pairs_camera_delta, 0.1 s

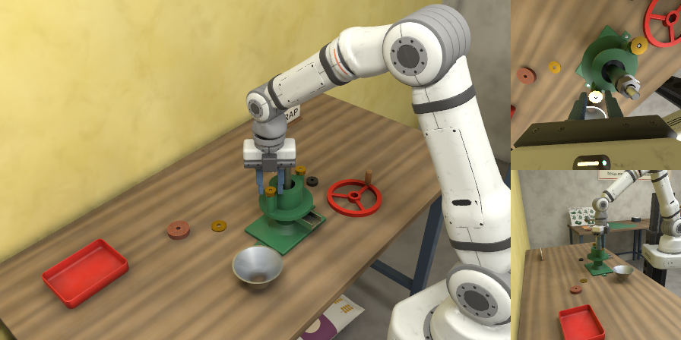R 35 41 1155, 4 80 60, 100 -2 -4, 33. Base. Camera 1709, -3 -80 -60

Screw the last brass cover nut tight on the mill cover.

position x=+0 y=-1 z=+0 rotation rx=-1.3 ry=-24.1 rz=-17.8 | base forward=+0 left=+0 turn_left=+0.0
